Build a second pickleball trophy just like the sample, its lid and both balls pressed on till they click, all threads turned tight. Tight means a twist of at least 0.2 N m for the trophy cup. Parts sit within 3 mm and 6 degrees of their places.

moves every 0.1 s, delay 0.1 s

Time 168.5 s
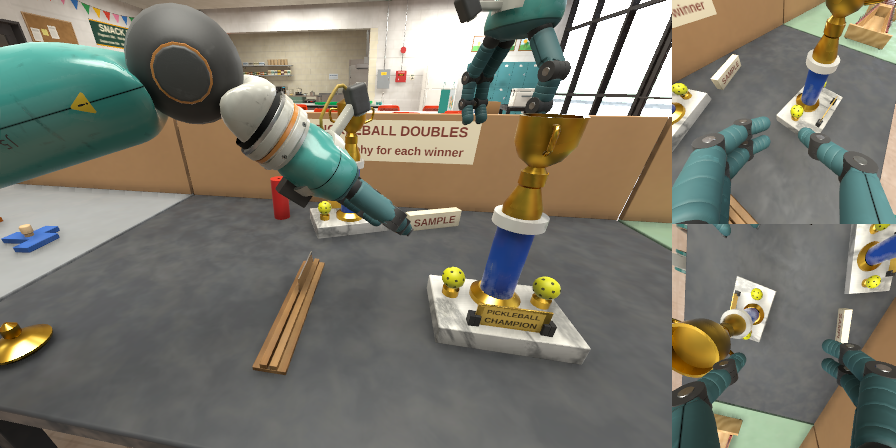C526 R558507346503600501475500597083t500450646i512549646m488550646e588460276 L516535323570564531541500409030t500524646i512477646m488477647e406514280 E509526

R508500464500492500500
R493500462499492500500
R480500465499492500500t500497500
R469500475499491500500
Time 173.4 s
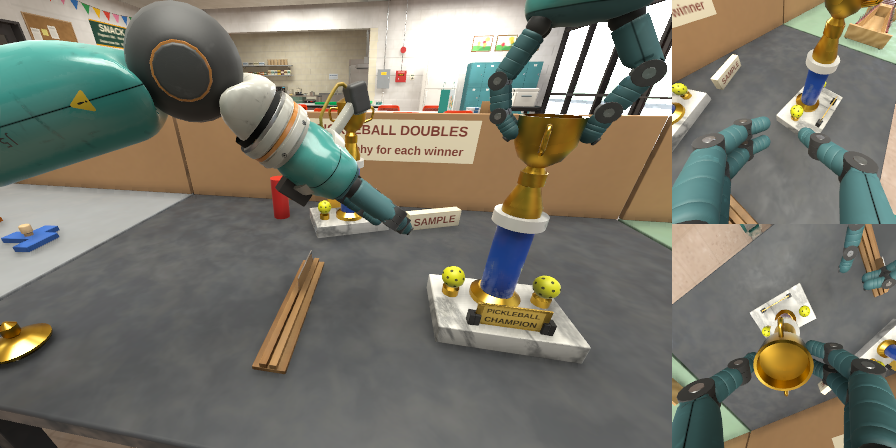C526 R554508325502600501429501570048t500466645i512531646m488531646e602461269 L516535323570564531541500409030t500524646i512477646m488477647e406514280 E509526

R500501500501549500500
R500501500502550500500
R500501500502548500500
R500501500501540500500
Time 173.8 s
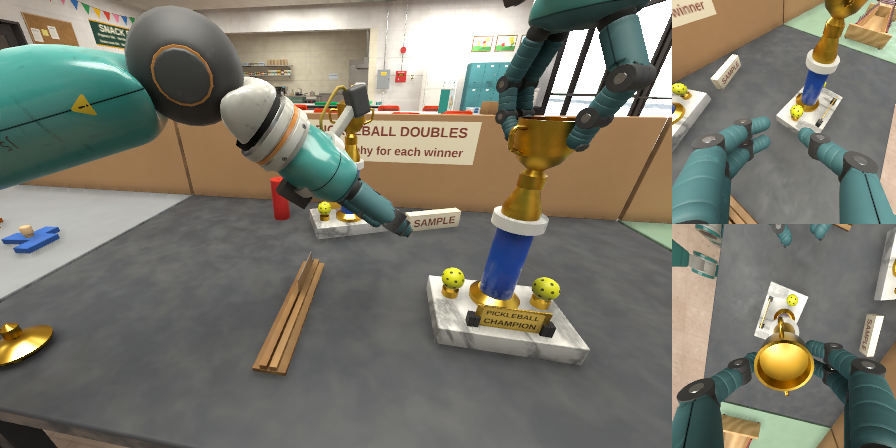C526 R554509325503600501502499600048t500466645i512531646m488532646e602461269 L516536323570564531541500409030t500524646i512477646m488477647e406514279 E509526

R500501500501531500500e500497500
R500502500501522500500
R500502500501516500500
R500502500501510500500
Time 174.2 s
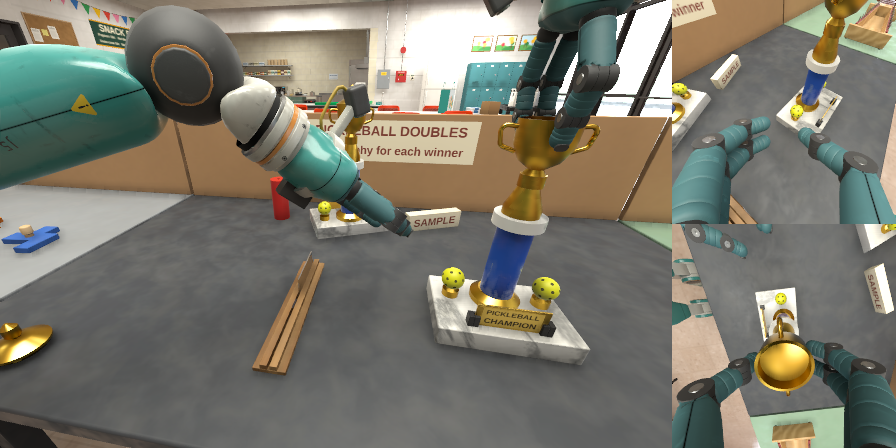C526 R554509325503600501529498596047t500467645i512531646m488532646e602460269 L516535323570564531541500409030t500524646i512477646m488477647e406514280 E509526

Rt500525493m500476494
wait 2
Rt500513497i500489498m500488498
Rt500501500i500499500m500499500
Rt500499500i500501500m500501500
Rt500497500i500503500m500502500
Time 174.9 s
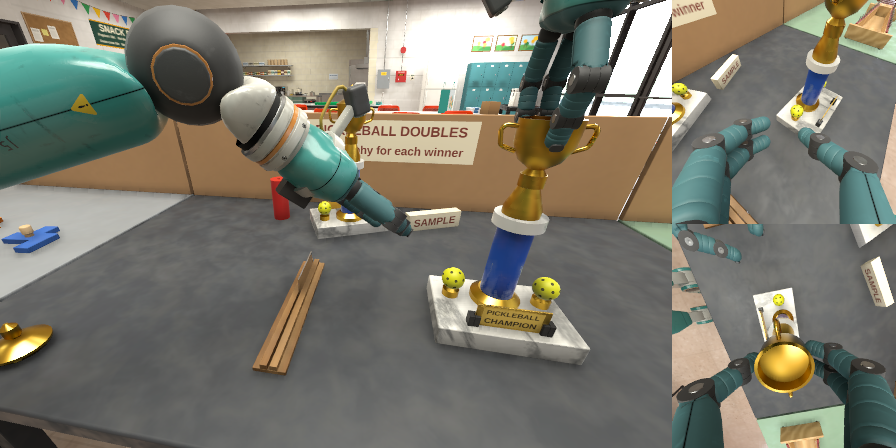C526 R554509325503600502532498595050t500465645i512532646m488534647e602460268 L516535323570564531541500409030t500524646i512477646m488477647e406514280 E509526

R501501499t500497500i500504500m500503500
Rt500493500i500508500m500507500
Rt500495500i500508500m500506500
Ri500506501
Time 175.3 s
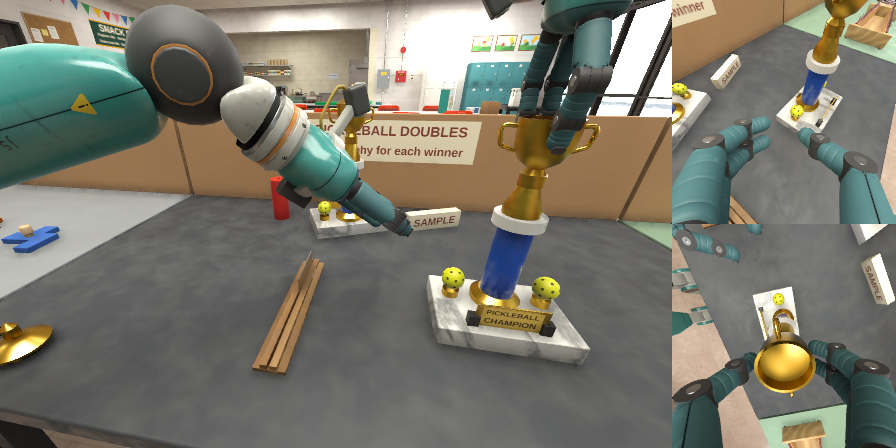C526 R554509325503600501533498594059t500461645i512537646m488538647e602460268 L516535323570564531541500409030t500524646i512477646m488477647e406514280 E509526

Rt500499501i500502500
hold
hold
hold
R500491500 L492501498500499501500
